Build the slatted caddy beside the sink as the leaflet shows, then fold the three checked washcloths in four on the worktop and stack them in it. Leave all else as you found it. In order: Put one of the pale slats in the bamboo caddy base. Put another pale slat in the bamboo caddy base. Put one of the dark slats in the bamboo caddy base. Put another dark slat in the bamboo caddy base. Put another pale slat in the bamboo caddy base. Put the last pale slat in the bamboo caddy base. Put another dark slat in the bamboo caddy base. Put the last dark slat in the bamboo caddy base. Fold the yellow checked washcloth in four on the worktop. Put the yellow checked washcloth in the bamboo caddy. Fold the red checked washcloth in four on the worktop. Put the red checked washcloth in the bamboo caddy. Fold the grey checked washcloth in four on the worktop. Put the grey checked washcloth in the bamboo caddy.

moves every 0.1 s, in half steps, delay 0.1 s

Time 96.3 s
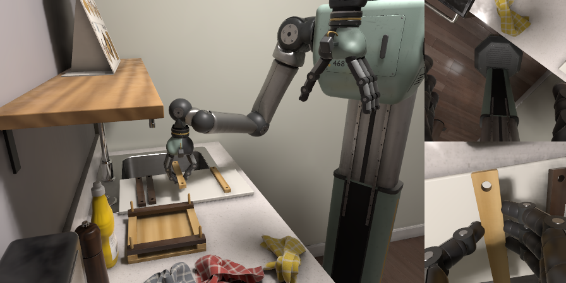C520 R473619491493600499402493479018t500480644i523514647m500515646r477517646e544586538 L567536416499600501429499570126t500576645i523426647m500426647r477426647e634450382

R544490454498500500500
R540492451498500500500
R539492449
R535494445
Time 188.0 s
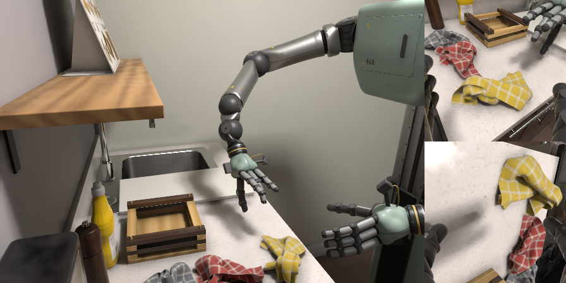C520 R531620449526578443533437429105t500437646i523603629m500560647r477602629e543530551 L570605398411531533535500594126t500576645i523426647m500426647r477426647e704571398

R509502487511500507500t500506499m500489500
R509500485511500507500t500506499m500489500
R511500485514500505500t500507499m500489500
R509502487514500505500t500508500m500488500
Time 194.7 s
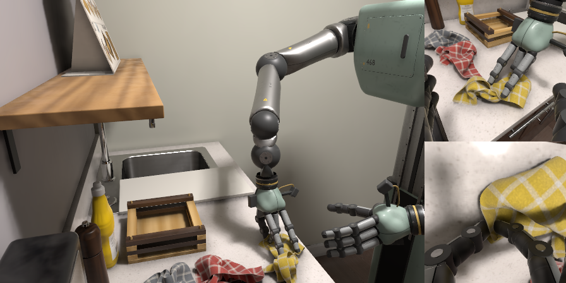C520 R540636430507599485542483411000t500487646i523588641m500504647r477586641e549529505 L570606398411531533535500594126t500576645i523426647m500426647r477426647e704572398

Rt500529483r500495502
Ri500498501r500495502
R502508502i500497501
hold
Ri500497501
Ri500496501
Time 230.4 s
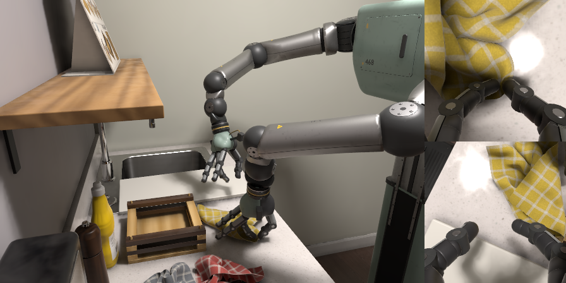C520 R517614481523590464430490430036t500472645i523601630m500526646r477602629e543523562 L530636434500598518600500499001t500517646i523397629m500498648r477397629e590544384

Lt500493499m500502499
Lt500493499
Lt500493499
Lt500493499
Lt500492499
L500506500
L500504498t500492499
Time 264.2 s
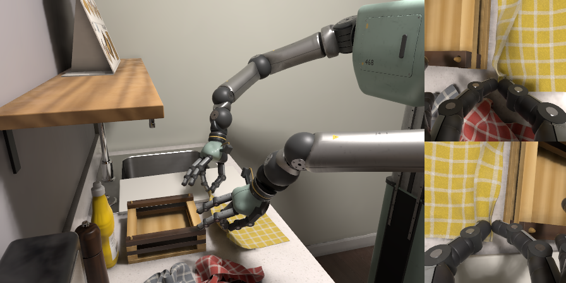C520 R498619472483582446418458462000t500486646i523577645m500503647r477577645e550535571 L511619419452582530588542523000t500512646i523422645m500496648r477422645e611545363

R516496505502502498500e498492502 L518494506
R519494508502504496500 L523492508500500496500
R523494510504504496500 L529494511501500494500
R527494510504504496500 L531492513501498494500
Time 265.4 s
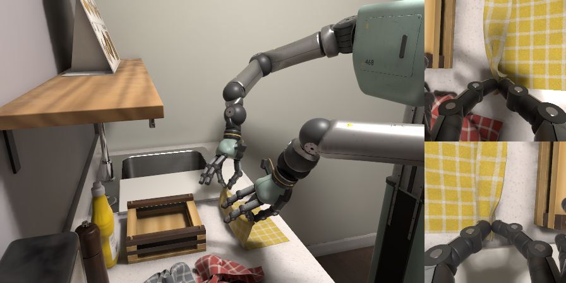C520 R512620477486588454412468464000t500486646i523577645m500503647r477577645e551533576 L528617426461587529591532525000t500512646i523422645m500496648r477422645e615545360

R525512508504504496500 L531512511499496494500
R525514508506504497500 L533512513499496494500e500502502
R525516508506504497500 L531516511497496494500e498502502
R521516508504502496500 L527516510
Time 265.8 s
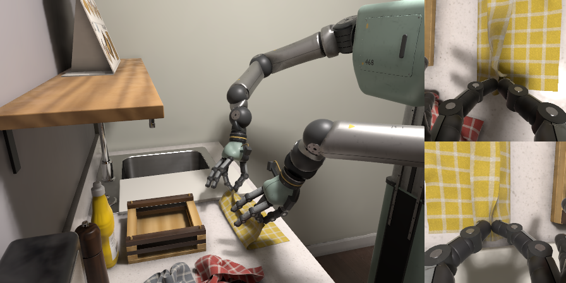C520 R518623479487590458410472466000t500486646i523577645m500503647r477577645e552535576 L535620429464590526592529527000t500512646i523422645m500496648r477422645e616547360

R519518508504502496500e497502492 L527520510499498494500
R520520506506502499500 L525522508497496494500
R520520506506502499500 L523524508497496494500
R520520506506502497500 L523524510497498494500
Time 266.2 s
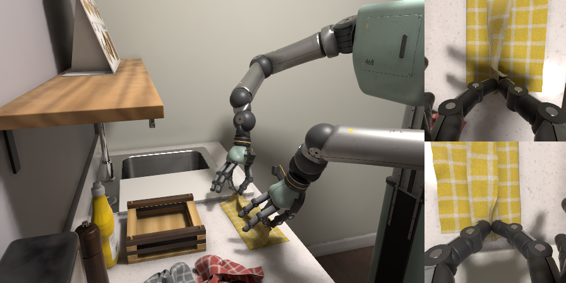C520 R521627481488592462409475466000t500486646i523577645m500503647r477577645e552535575 L540625430467592524592525529000t500512646i523422645m500496648r477422645e616548361

R516518505504502498500 L519524510
R510518503504502498500 L515522507498498496500
R508516503 L514520503498498496500
R506514501502502498500 L510516503498500498500
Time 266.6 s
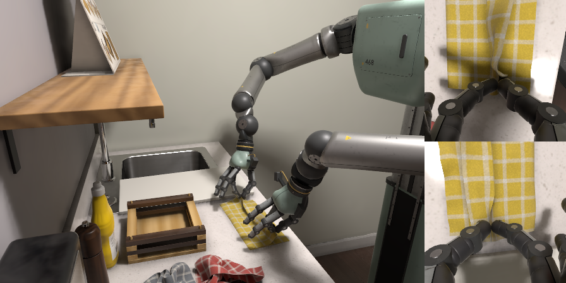C520 R524632482490593465408478467000t500486646i523577645m500503647r477577645e552537574 L544630432471593522593522530000t500512646i523422645m500496648r477422645e616551363

R504512500 L506514503498500498500
R502508500502500500500 L504512502
R502506500 L504508500
R504504500 L504504500
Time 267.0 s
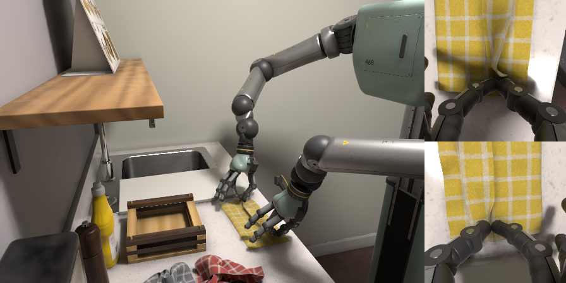C520 R524635482490594467408478467000t500486646i523577645m500503647r477577645e552539572 L545634432472594521593521530000t500512646i523422645m500496648r477422645e616552364

hold
hold
hold
Rt500514494i500503499m500482490r500503499 Lt500487494i500498499m500520489r500498499
Rt500504497i500512494m500497496r500511495 Lt500497497i500489494m500505495r500489494
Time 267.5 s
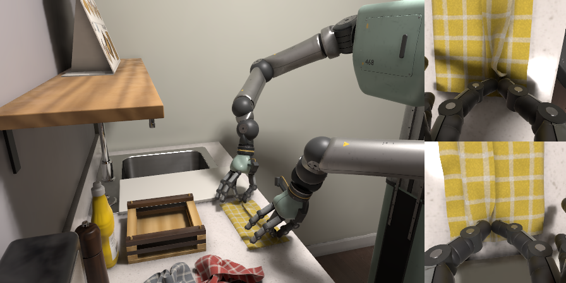C520 R525635482490594467408478467000t500486646i523578645m500503647r477578645e552539572 L545634432472594521593521530000t500512646i523422645m500496648r477422645e616552364

Rt500493499i500515492m500514499r500520488 Lt500509499i500486492m500488498r500486492
Rt500489500i500518489m500519500r500518488 Lt500513500i500483489m500482499r500483489
Rt500488500i500515489m500519501r500513491 Lt500514500i500485489m500481500r500485489
Rt500493500i500510492m500511501r500508493 Lt500508500m500489500
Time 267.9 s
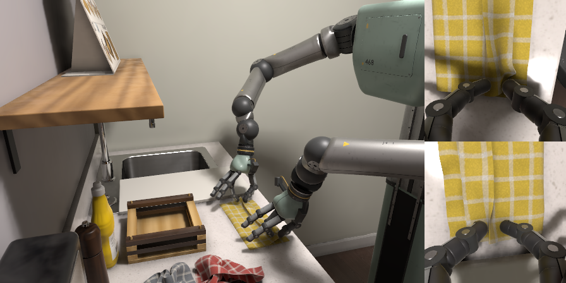C520 R524635482490594467408478467018t500480645i523596635m500516646r477596634e552539572 L545634432472594521593521530017t500519645i523406636m500484646r477406636e616552364

Rm500504500 Li500494495m500496500r500494495
Ri500504496
Ri500503497r500504496
R504496502i500503497r500504496
L504498502
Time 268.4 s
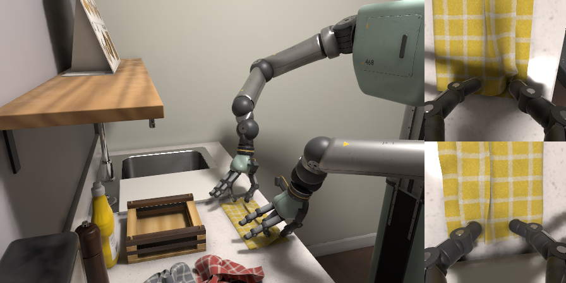C520 R525635482490594467408478467029t500476645i523600631m500523647r477599633e552539573 L545634432472594521593521530030t500525645i523398629m500477647r477398629e616552364

R504496500 L506496503
R506494501 L506494501
R506490503 L504490498
R504484504r500504496 L504484498
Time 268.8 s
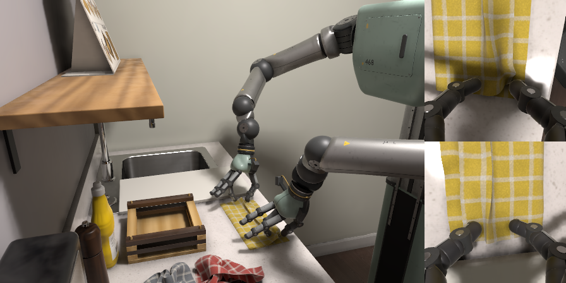C520 R525634482490594467408478467030t500476645i523600631m500523647r477598633e552539573 L545634433472594521593521530030t500525645i523398629m500477647r477398629e616552364

R504476504 L506476499498500500500
R503468508 L506472499
R503462514498498500500 L504470496500504498500
R500458520496494498500r500504496 L505470492500512498500
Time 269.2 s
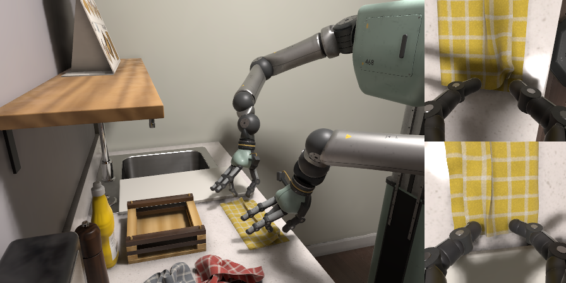C520 R525630483490594467408478467030t500476645i523600631m500523647r477598633e552537575 L546629432472594520593521529030t500525645i523398629m500477647r477398629e616551363

R498460528494492497500e504470528 L503474488498518500500
R495462536494490497500 L501480486496524500500
R494464542492486497500r500506494 L501484486496530498500
R492464545490486497500 L501486486496532498500
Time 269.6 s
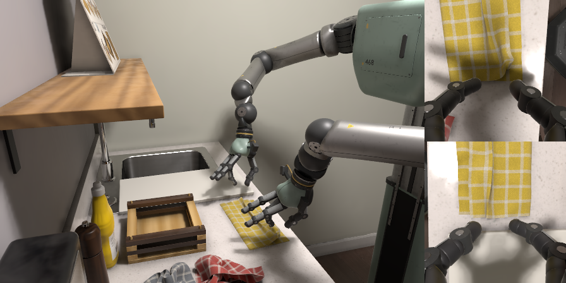C520 R524620490494592462410478462030t500476645i523600631m500523647r477598633e555530585 L546624430476594523597521514030t500525645i523398629m500477647r477398629e615546361

R492464547488486497500 L501486484496532498500e484476497
R494464546488486497500r500504496 L499486484496532498500
R492464545490486497500 L500486482496532498500
R492464543490486497500 L501486484498532498500
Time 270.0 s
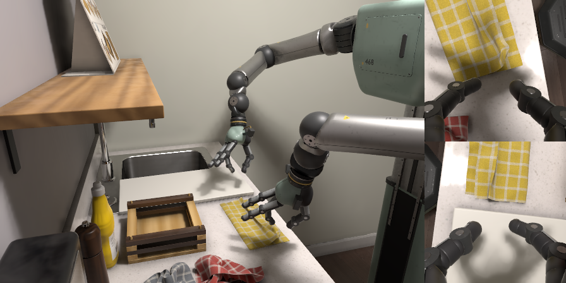C520 R523614499499589455413477455030t500476645i523600631m500523647r477599632e559526592 L546621427483595525598520493030t500525645i523398629m500477647r477398629e613543360

R492464543490486497500 L499486484498532498500e480478500
R492466541490486497500 L501488486496530498500e476468500
R495470536492488497500r500504496 L501488488496526498500e478470500
R497476530494490497500 L501490490498520500500e484480503
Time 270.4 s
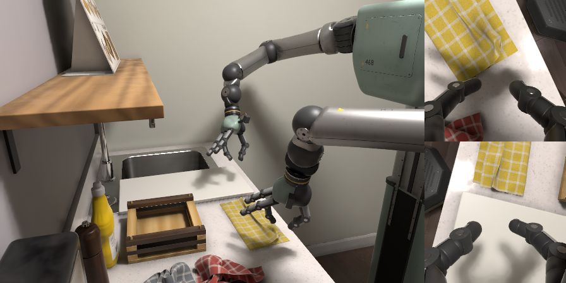C520 R520605509507585448419475448030t500476645i523600631m500523647r477598633e564520600 L546618423491596526593518467030t500525645i523398629m500477647r477398629e608536359

R498484518496494498500 L503494492498514500500
R499490510498496500500 L503494494500508500500
Rr500504496
L502498498
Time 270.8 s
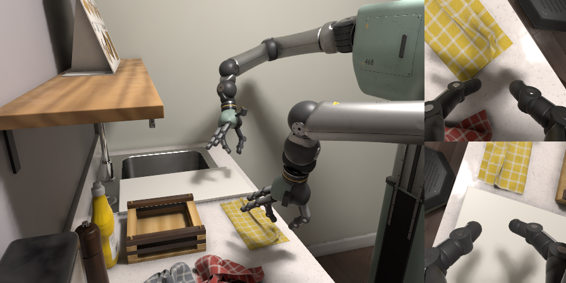C520 R520602513510584446421474445030t500476645i523600631m500523647r477598633e565519601 L546617422494596526589517458030t500525645i523398629m500477647r477398629e607535359

R502498498
hold
Rr500504496
hold
R504498498r500506494
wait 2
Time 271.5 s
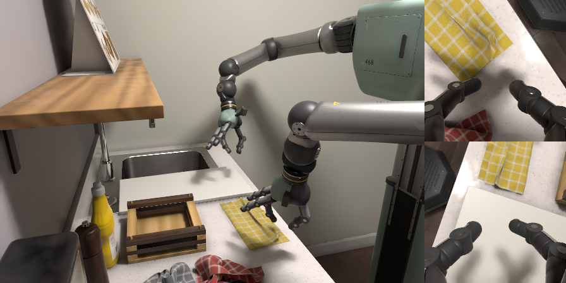C520 R520602513510584446421474445030t500476645i523600631m500523647r477598633e565519601 L546617422494596526589517458030t500525645i523398629m500477647r477398629e607535359

Rr500504496
hold
R502500498
R503502492500502498500 L502500502500498498500
R505506486502504498500 L500502504500494498500
R506514476506506497500r500504496 L497506508502490496500
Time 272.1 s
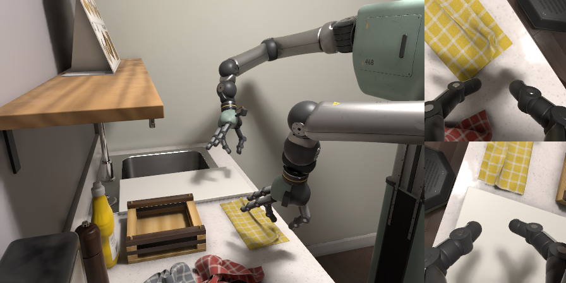C520 R520603512510584446420475445030t500476645i523600631m500523647r477599633e564520600 L546617422494596526590517459030t500525645i523398629m500477647r477398629e607535359

R509520465508508495500 L497508512505486494500
R510526455508510495500 L495510516505482492500
R508530451509512493500 L494510520507478493500
R508532451511512493500r500504496 L494510520507478493500
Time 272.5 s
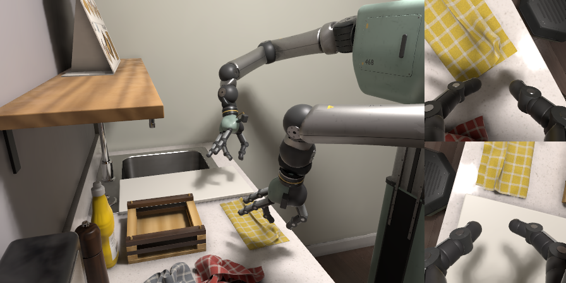C520 R521607505510586450416480449030t500476645i523600631m500523647r477598633e560523595 L545619425496596528594514469030t500525645i523398629m500477647r477398629e605537362

R511532447511512493500 L494512520507478493500
R513532447511512493500e467516445 L494512522507478493500
R513532449511512493500 L494512520505478492500
R511532449511514493500r500504496 L492510519505478492500
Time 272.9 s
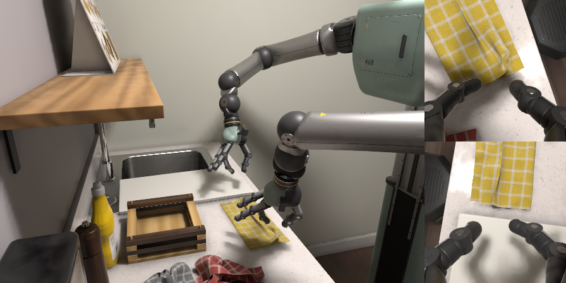C520 R523615494512589456411490455030t500476645i523600631m500523647r477598633e554527585 L543622429496595532599509485030t500525645i523398629m500477647r477398629e604540365

R510532451511512493500 L494512522507478493500
R510532455510510495500r500506494 L494514520507480495500
R510534457508510495500 L494516518505484494500
R511536463506508497500 L496522518502488496500
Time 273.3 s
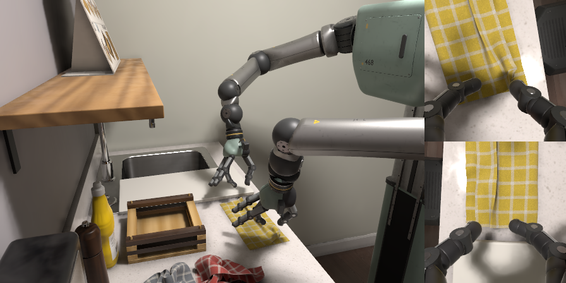C520 R524622484513592462407498463030t500476645i523600631m500523647r477598633e549532572 L541625434496593536600503502030t500525645i523398629m500477647r477398629e603543368

R511536471504504498500r500504496 L499526516502492498500
R508534479 L499528514
R505532484 L499528510
R507528491 L499526506
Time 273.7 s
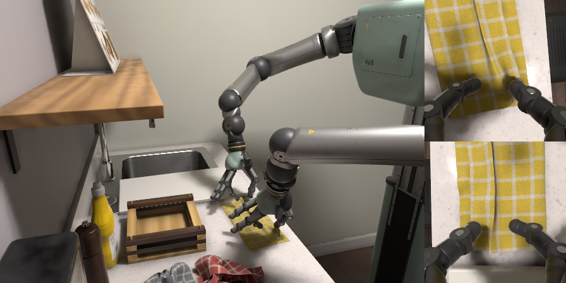C520 R526632476514593465406501466030t500476645i523600631m500523647r477599633e548538563 L540632437496593537600501508030t500525645i523398629m500477647r477398629e602547372

R505522494 L500520504
R502516498r500504496 L502514502
R502512500 L502510502
R504508500 L502506500
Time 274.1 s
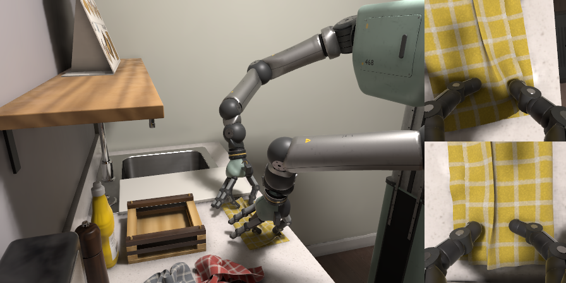C520 R527636475513593465406501466030t500476645i523600631m500523647r477598633e548540561 L539636438496593537600501508030t500525645i523398629m500477647r477398629e602549373

L502506500
R502504502r500504496 L502508500
hold
Lt500500501
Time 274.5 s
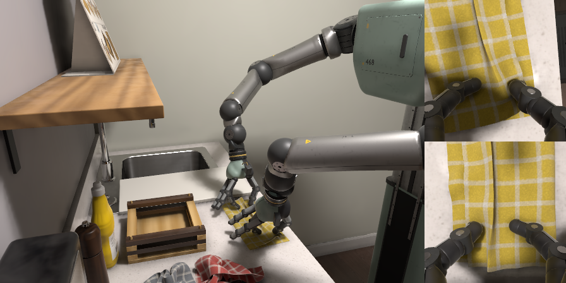C520 R527637475513593465406501466029t500476644i523600631m500523647r477598633e548540561 L539636438496593537600501508030t500525644i523398629m500477647r477398629e601549373

Rt500499501
Rt500496501m500502500r500504496 Lt500502501m500497500
R504504502t500492501m500506500 L504506500t500507501m500493500
R506504503t500488501m500510500r500506494 L506506501500500500500t500510501m500490500
R510504505t500487501m500510500 L510506501t500512501m500490500
R514504505t500487500m500508500 L514506501t500512501m500492500
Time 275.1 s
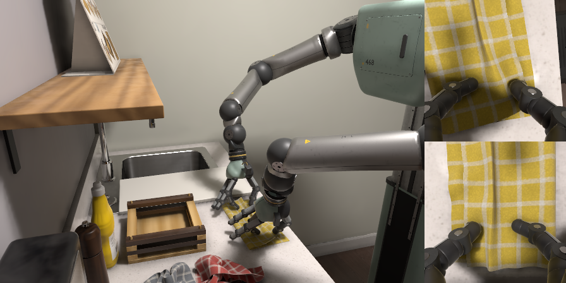C520 R527637475513593465406501466036t500473645i523600631m500528646r477598633e548540561 L539636438497593537600500508036t500526644i523398629m500472646r477398629e601549373

R514504505500500498500t500489500r500504496 L516506499t500511501
R512504505 L514506499500500498500t500510501
Rt500502500i500502498m500496500r500503497 Lt500504501m500499500
Rt500515498i500499500m500482497r500501499 Lt500495499i500501502m500507499r500501502
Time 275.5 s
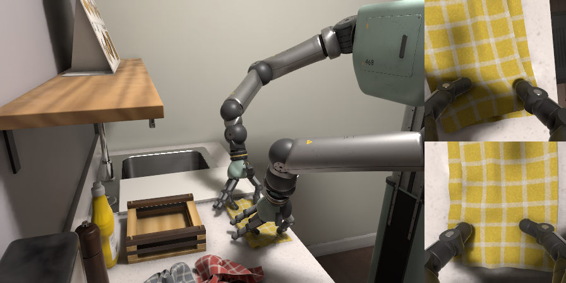C520 R528637476514592464406501466054t500463645i523600631m500535646r477599633e549540562 L541636438498593538600499508049t500533645i523398629m500466646r477398629e602549373

R504502502502500500500t500525494i500497502m500467490r500499501 Lt500488498i500504504m500516497r500504504
Rt500529491i500495504m500462485r500496503 Lt500482496i500506505m500524494r500506505
Rt500521494i500495504m500478492r500495504 Lt500485497i500508506m500517496r500508506
Rt500509500i500495504m500497502r500493505 Lt500490499i500507505m500507500r500507505
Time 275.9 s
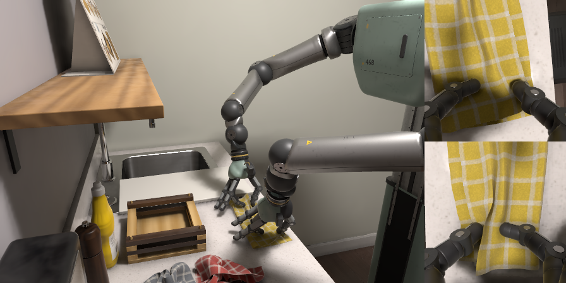C520 R529637476514593465406501466005t500483640i523594636m500506638r477596635e549541562 L541637438498593538600499508027t500525643i523401632m500480643r477401632e602549373

Rt500501502i500493505m500507506r500493505 Li500507505m500499502r500507505
R502498500t500497503i500496503m500511507r500494504 Lt500499502i500507504m500496503r500507504
Rt500498503i500501499m500508505r500499501 Li500507504r500507504
Ri500506496r500502498 Li500504502m500497502r500505503
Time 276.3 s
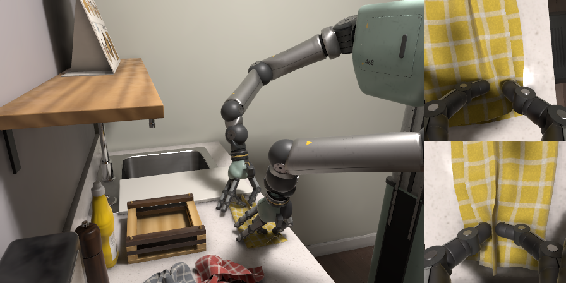C520 R529637476514593465406501466005t500487642i523587641m500509643r477590639e549540562 L541637438498593538600499508013t500516642i523410639m500486644r477409638e602549373

Rt500500501m500500501r500504497 Li500499500m500497501r500501501
Ri500504497 Lt500501501i500495497m500497501r500498499
Rt500499501i500504497m500501500r500501499 Li500494496r500495497
R502498500i500505496r500501499 L502500500i500493496m500497501r500494496
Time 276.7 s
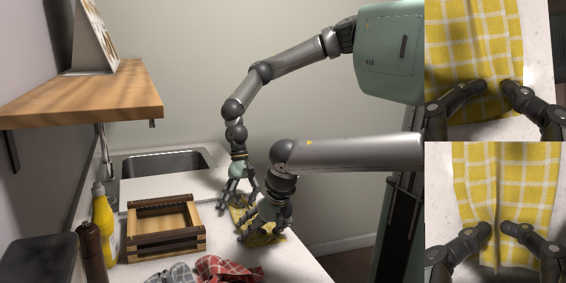C520 R529637476514593465406501466009t500486643i523593637m500513645r477593637e549540562 L541637438498593538600499508015t500516643i523411640m500483645r477411639e602549373

R502494502i500506495m500502501r500502498e496492498 L502496500i500494496r500494496
R502486502i500505496r500504497e494488499 L504488498t500502501i500495496r500495496
R502476502t500497501i500509492m500502501r500509493 L504478496i500497497r500496497
R504472502t500493501i500508493m500505501 L504472498t500504501i500493494m500499501r500494494
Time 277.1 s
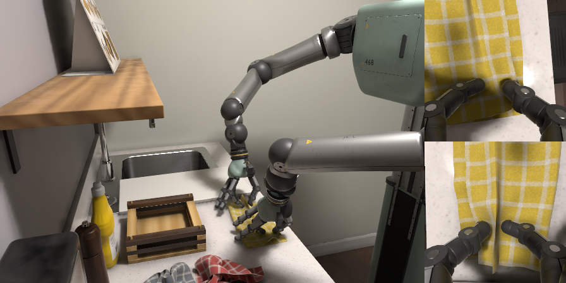C520 R528636476514593465406501466011t500486644i523595636m500515646r477595635e548539563 L541636438498593538600499508018t500517644i523404635m500481646r477404635e602549372

R502472504t500490500i500504496m500508500 L504472498t500507501m500496501
R500478504t500488500i500504496m500510500 L504478498t500510501i500496497m500493501
R500484502t500488500m500511500 L502484498t500512500m500490500
R502490500t500490500i500504496m500509500 L502490498r500500501
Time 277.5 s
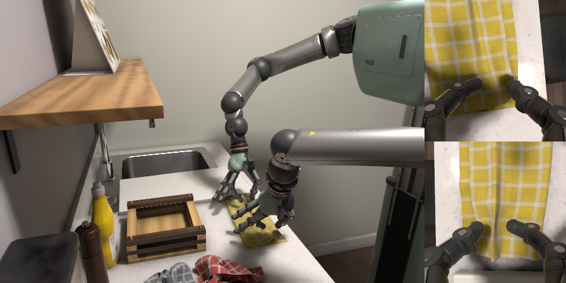C520 R528630477514593465406501466027t500477645i523599632m500522646r477602630e548537565 L542630437498593537600499508028t500523645i523397629m500477647r477399630e603547370

Lt500506500
L502498500r500500501
Lm500499500
Rt500501500m500499500 Lt500499500m500501500
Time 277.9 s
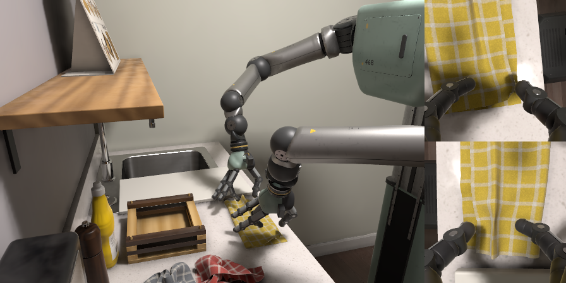C520 R528629477514593465406501466044t500468645i523599633m500530647r477602630e548536565 L541629437498593538600499508044t500532645i523397629m500470647r477398629e603546370

R502496504t500504500m500496500 L502498500498502500500t500496500m500504500r500499499
R501492508498498502500t500505500i500504496m500495500 L502496500498506502500t500495500m500505500
R499486516496496504500t500505500m500495500 L500494498496512502500t500495500m500505500e486486505
R498480526494494503500t500505500m500495500 L500494496494518501500t500499500m500502500
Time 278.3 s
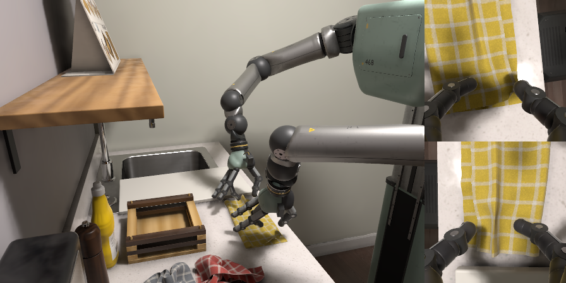C520 R528629478514593465406501466040t500470645i523599633m500527647r477602630e548536566 L541629437498593537600500506039t500529645i523397629m500473647r477399631e602546370

R495474534492492505500t500504499i500504497m500494498 L498490498494524503500t500491498i500502501m500513496r500500499
R495470538491492507500t500500501i500504496m500499500 L498490498494528503500t500498500i500500499m500502500r500498498
R494468540491490507500t500501500m500498500 L496490496492530505500t500495499i500501500m500507499r500498499
R494468540492490505500t500508498i500499500m500488497r500498501 L499490494492530505500t500501501i500498499m500496502e471474515
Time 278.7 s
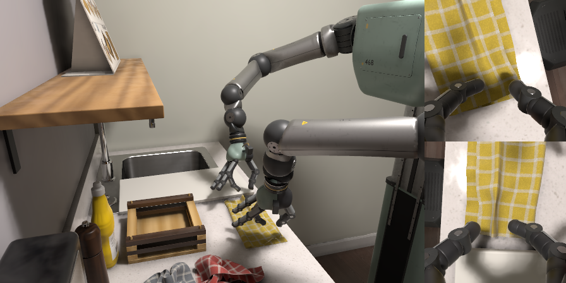C520 R527623485512591460409494460031t500474645i523601631m500522646r477602630e552532577 L540627436503595532599502486026t500524644i523399630m500480645r477401632e597542373

R495468538492490505500t500502500i500501499m500500501r500500499 L499490494492530503500i500499500r500497497e469464513
R495468538489490507500r500501499 L497488494492530503500i500499500r500498498e469466515
R494470540491490507500 L497490494492530503500e470468517
R494472542492492505500 L496490496492530503500e472464518
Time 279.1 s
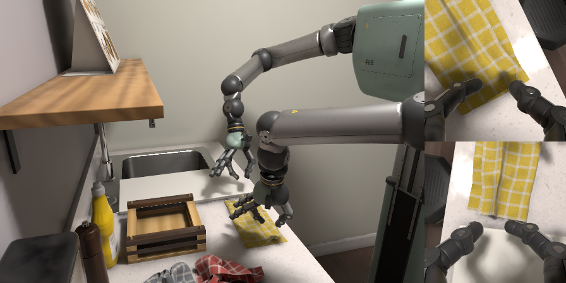C520 R525617492511589455412488455025t500477644i523602630m500520646r477601630e555529585 L540626435506596526594503467029t500524645i523397629m500478647r477398629e592536374

R492474541492492503500t500499500 L498490496492530505500e474468518
R492478543494492503500 L498492496493530505500e481476514
R492480543496492504500 L498496496493532505500e480484518
R492482543496492502500 L498498496493530505500
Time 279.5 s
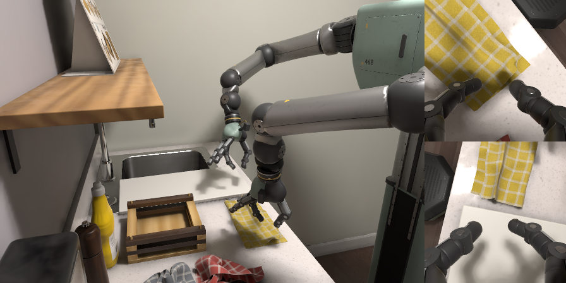C520 R523611503511586450416481450028t500476645i523602629m500522647r477603629e560524594 L539624434507598518582504443029t500525645i523398630m500477647r477397629e587529378

R490482543496492502500 L498500498493530505500
R492482543496494502500 L500504500493530505500
R492482543498494500500 L500506500493530505500
R492482543498492500500 L498506498493530505500
